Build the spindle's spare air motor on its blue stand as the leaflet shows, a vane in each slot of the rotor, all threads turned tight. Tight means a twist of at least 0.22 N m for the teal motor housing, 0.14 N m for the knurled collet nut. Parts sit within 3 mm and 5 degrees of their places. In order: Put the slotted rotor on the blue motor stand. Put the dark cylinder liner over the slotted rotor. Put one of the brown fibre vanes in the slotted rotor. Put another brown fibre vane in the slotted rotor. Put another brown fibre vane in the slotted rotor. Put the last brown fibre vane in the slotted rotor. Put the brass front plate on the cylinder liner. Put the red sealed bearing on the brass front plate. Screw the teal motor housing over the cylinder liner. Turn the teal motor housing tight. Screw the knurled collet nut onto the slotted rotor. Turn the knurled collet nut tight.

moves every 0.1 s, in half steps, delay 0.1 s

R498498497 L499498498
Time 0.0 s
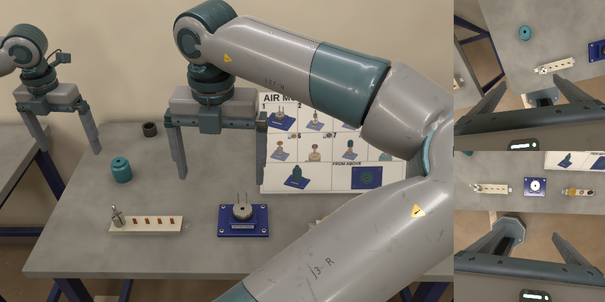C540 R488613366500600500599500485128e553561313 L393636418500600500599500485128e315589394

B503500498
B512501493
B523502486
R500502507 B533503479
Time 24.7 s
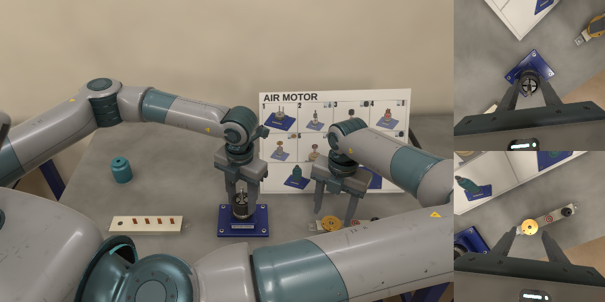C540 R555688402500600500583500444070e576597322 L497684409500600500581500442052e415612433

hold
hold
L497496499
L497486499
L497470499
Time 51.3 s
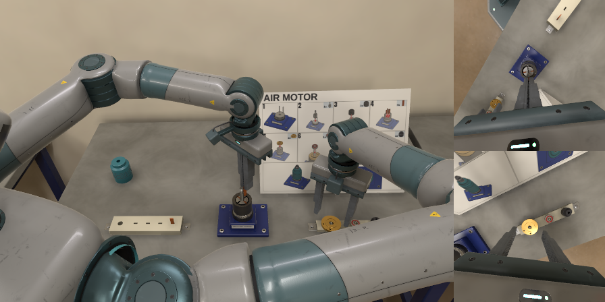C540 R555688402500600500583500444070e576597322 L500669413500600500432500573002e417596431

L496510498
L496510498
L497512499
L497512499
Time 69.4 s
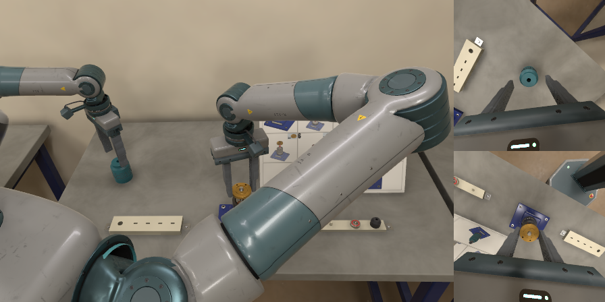C540 R496670410500600500404500473051e558575357 L400679459500600500432500573087e317602442

R498512497
R498510497
R499510498
R499510498
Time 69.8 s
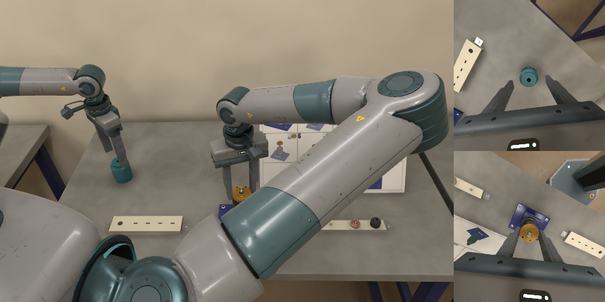C540 R496672410500600500404500473051e558576358 L400679459500600500432500573087e317602442

R499510498
R499510498
R499510498
R499510498e494502510
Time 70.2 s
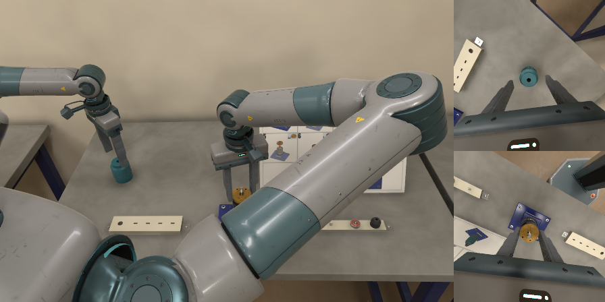C540 R496674410500600500404500473051e558577359 L400679459500600500432500573087e317602442

R499510498
R499510498
R498510497
R499496498500500500500
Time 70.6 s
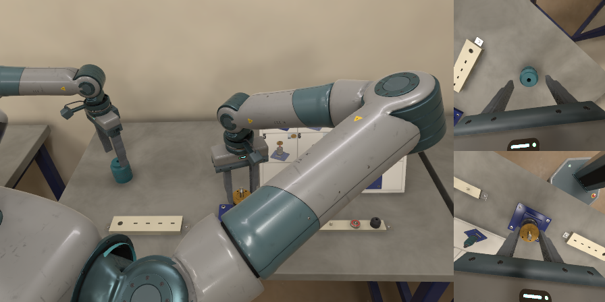C540 R497676410500600500404500473051e558577360 L400679458500600500432500573087e317602442

hold
hold
hold
hold
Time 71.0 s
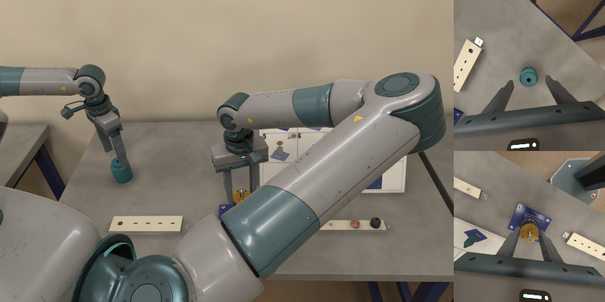C540 R497675410500600500404500474051e558577359 L400679459500600500432500573087e317602442

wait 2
R498498497
R500498496
R501498497
hold
R500498500
R498498501
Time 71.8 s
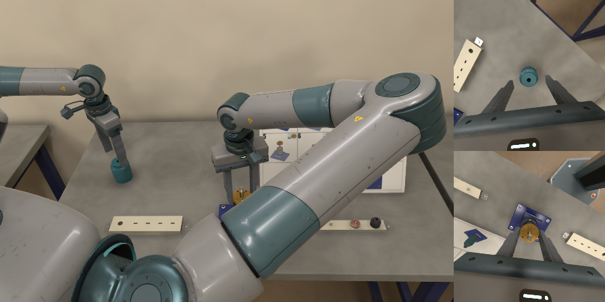C540 R497675410500600500404500473051e558577359 L400679459500600500432500573087e317602442

R496498500
hold
R495498499
R495498496
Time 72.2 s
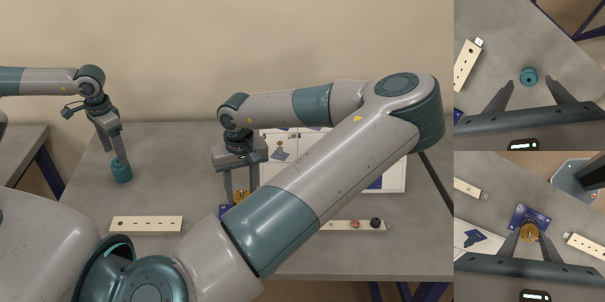C540 R497675410500600500404500474051e557577360 L400679459500600500432500573087e317602442

hold
R497498495
hold
R500498496
hold
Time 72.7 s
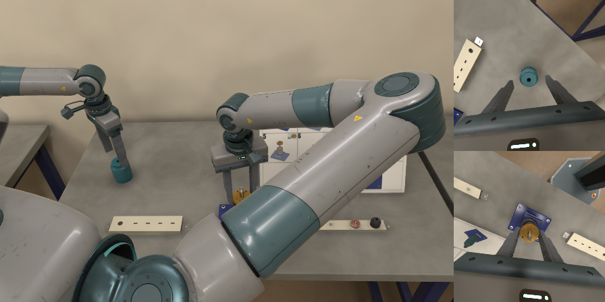C540 R497676410500600500404500474051e558577359 L400679459500600500432500573087e317602442

R499498498
R497500499
R497502499
R497504499
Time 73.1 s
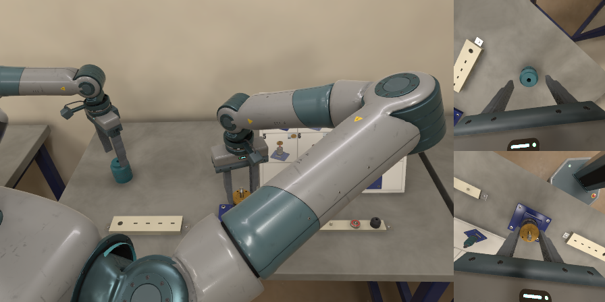C540 R497676410500600500404500474051e558577360 L400679459500600500432500573087e317602442

R497506499500500500500
hold
hold
hold
R499498498
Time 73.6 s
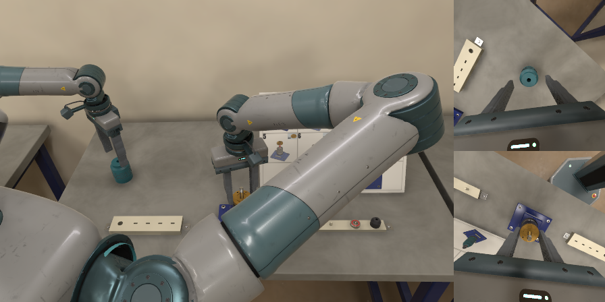C540 R497677410500600500404500474051e557578360 L400679459500600500432500573087e317602442

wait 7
R499498498500500500514
hold
hold
hold
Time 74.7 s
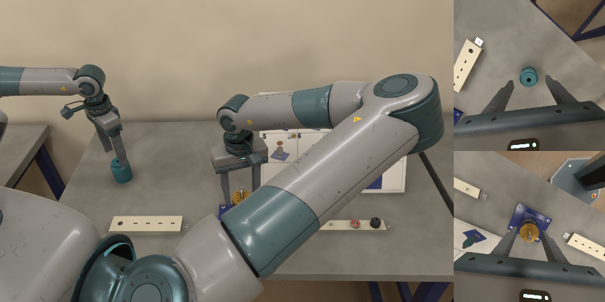C540 R496677410500600500404500474065e558578360 L400679459500600500432500573087e317602442

R501496497
R499486498
R498472497
R498446497
R501424497
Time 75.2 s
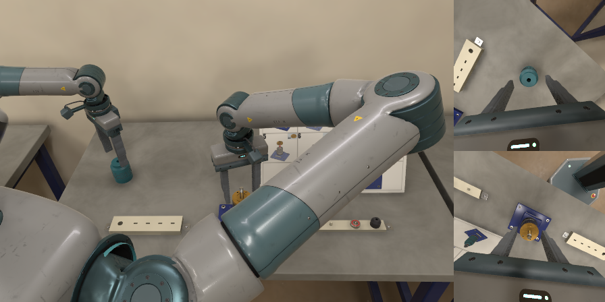C540 R496673410500600500404500474065e558576359 L400679459500600500432500573087e317602442

R511412496
R532416495500500500497e510466457
R571454491e530494441
R606496487500500500496e545522427
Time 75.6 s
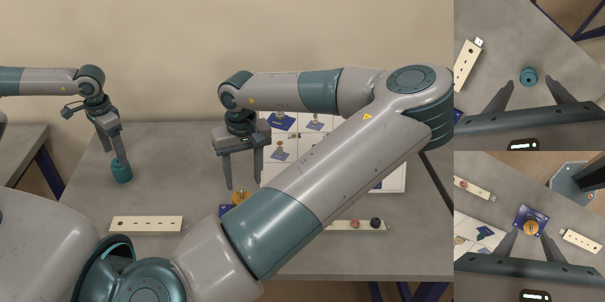C540 R501660410500600500404500473062e560571352 L400679459500600500432500573087e317602442

R634528484e556546418
R643540483500500500496e554554417
R645544482e547554422
R645544482499500498496e542552425
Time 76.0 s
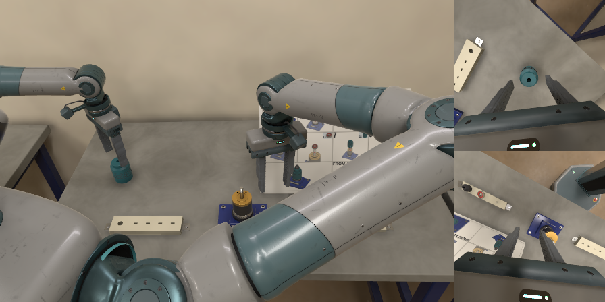C540 R523666407499600500404499473054e569578337 L400679459500600500432500573087e317602442

R645544482
R646544484501500497496e532566437
R646546484
R646546484501500497497
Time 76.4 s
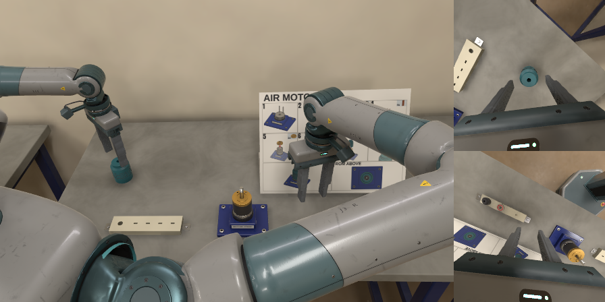C540 R547673405500600500404500473046e574588325 L400679459500600500432500573087e317602442

R637544484
R622546486
R591550488
R560554492
